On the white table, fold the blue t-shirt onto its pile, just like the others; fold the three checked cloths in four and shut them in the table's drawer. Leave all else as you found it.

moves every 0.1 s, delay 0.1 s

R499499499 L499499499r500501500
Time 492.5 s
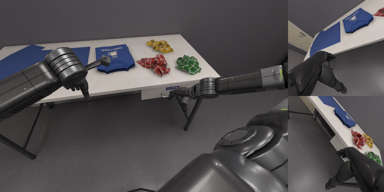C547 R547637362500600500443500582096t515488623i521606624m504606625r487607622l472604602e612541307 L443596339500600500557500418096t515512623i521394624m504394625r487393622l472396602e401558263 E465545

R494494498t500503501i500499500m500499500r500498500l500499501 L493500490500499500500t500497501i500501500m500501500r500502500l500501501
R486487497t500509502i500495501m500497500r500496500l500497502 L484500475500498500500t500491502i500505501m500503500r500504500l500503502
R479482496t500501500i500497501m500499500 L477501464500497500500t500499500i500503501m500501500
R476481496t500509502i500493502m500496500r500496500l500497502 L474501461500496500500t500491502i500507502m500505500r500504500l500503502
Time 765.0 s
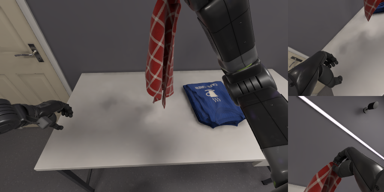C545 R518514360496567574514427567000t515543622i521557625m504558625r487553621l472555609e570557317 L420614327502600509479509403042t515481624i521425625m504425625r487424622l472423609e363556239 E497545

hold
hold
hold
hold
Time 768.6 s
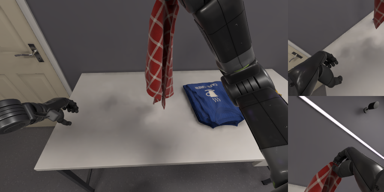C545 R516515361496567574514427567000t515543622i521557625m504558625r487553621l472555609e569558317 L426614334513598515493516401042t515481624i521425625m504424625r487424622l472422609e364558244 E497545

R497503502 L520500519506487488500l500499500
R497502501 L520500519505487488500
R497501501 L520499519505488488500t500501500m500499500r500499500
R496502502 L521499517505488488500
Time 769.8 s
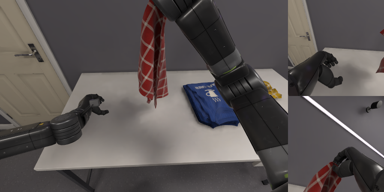C545 R510519366496567574514427567000t515543622i521557625m504558625r487553621l472555609e566560317 L457613346543576549553523419046t515484624i521423625m504422625r487422621l472420609e376577269 E497545

R497502503e499499500 L535498490505487488500l500499500
R496501503e500497500 L535498489505487488500
R497501503e501497500 L535498489505488488500t500501500m500499500r500499500
R498501502e501498500 L535500489505489489500
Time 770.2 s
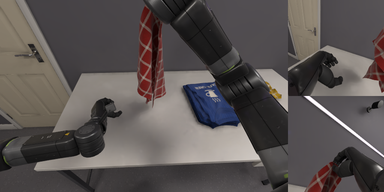C545 R508521368496567574514427567000t515543622i521557625m504558625r487553621l472555609e566559317 L471612342545564562570518431047t515484624i521422625m504422625r487422621l472419609e389590278 E497545

R498501501 L535499489504490490500
R498500501 L535498489504491491500e547536505
R498500501 L535498488504491491500t500501500i500499500l500499500e550542496
R499500500 L535499487504491491500e553543488
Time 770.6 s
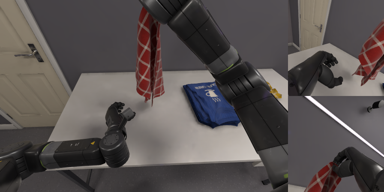C545 R507521369496567574514427567000t515543622i521557625m504558625r487553621l472555609e566558317 L484611338544554572581510443048t515484624i521422625m504421625r487421621l472419609e406603283 E497545

R499500500 L536499487504491491500r500499500e555539484
R499500500 L536498488504491491500e556534479
R499500500 L533499489503492492500e552528478
L521499492502495495500e533516485
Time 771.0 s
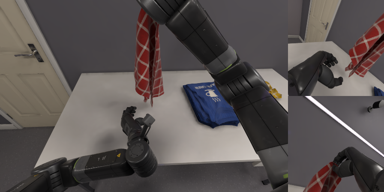C545 R506521369496567574514427567000t515543622i521557625m504558625r487553621l472555609e565558317 L498610334540545580589502454049t515485624i521421625m504421625r487420621l472418609e428619277 E497545

R499499499 L508499496
L500498499501499499500
hold
hold
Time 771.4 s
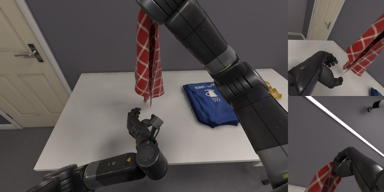C545 R506521370496567574514427567000t515543622i521557625m504558625r487553621l472555609e565558317 L502610333539542582590500457049t515485624i521421625m504421625r487420621l472418609e437623274 E497545

hold
hold
R500498498 L499500498
hold
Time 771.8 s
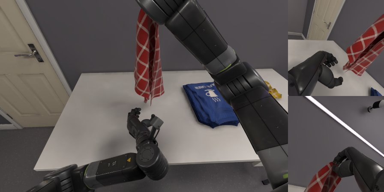C545 R506521370496567574514427567000t515543622i521557625m504558625r487553621l472555609e565558317 L502610333539542582590500457049t515485624i521421625m504421625r487420621l472418609e437623274 E497545

hold
hold
hold
hold
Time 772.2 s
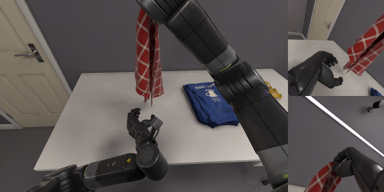C545 R506521369496567574514427567000t515543622i521557625m504558625r487553621l472555609e565558317 L502610333539542582590500457049t515485624i521421625m504421625r487420621l472418609e436623273 E497545

hold
hold
hold
hold
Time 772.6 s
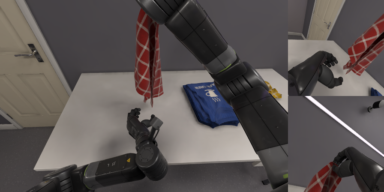C545 R506521369496567574514427567000t515543622i521557625m504558625r487553621l472555609e565558317 L502610333539542582590500457049t515485624i521421625m504421625r487420621l472418609e436623273 E497545

hold
hold
hold
hold
hold
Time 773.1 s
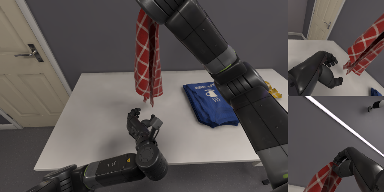C545 R506521369496567574514427567000t515543622i521557625m504558625r487553621l472555609e565558317 L502610333539542582590500457049t515485624i521421625m504421625r487420621l472418609e436623273 E497545

hold
hold
hold
hold
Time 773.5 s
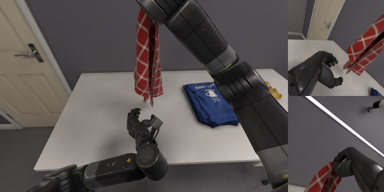C545 R506521369496567574514427567000t515543622i521557625m504558625r487553621l472555609e565558317 L502610333539542582590500457049t515485624i521421625m504421625r487420621l472418609e436623273 E497545

hold
hold
hold
hold
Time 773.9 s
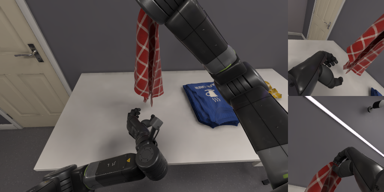C545 R506521369496567574514427567000t515543622i521557625m504558625r487553621l472555609e565558317 L502610333539542582590500457049t515485624i521421625m504421625r487420621l472418609e436623273 E497545

hold
hold
hold
hold
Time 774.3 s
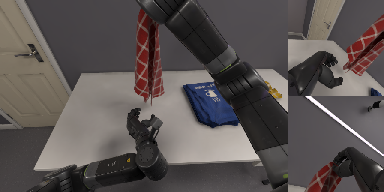C545 R506521369496567574514427567000t515543622i521557625m504558625r487553621l472555609e565558317 L502610333539542582590500457049t515485624i521421625m504421625r487420621l472418609e436623273 E497545

hold
hold
hold
hold
